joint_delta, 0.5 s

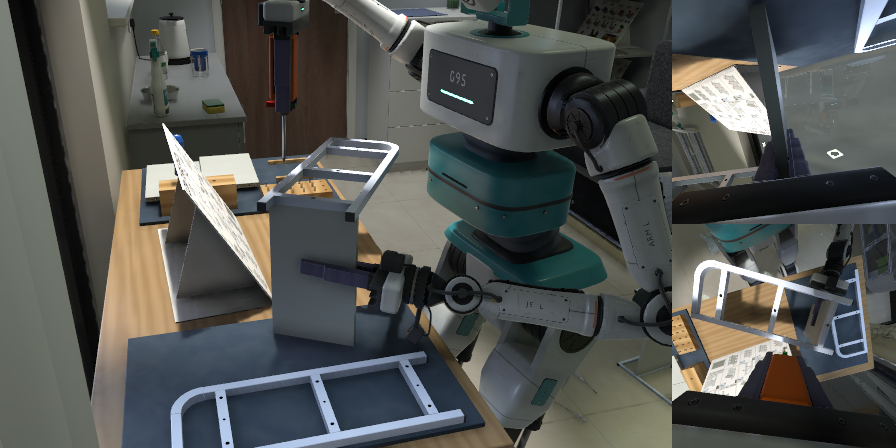R joints 127 23 -95 87 -59 100 -82, 436 -87 401, 5 0 -100, 55 83 3, 42. L joints -11 31 -30 118 -15 3 -147, 452 46 155, 76 -64 7, 64 76 4, 12. Torso joints 353. Base. Camera 797 914 675, -37 -82 -43, -91 41 0

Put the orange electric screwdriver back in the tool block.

R505704439599460511566490 L522517493531534463535488 B500500500
